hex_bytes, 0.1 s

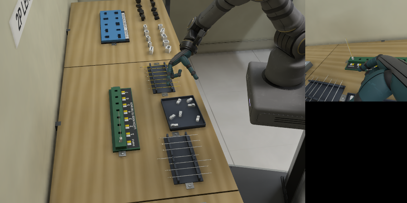R 98 688 968, 21 54 -81, -98 16 -14, 60, tips 13 -11 103, 13 89 104, 5 36 62. Base. Camera 1647, 0 63 78, 100 0 0

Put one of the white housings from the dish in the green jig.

75D7F37FE73A7AF81E3FA800800800800800800800800800800800800
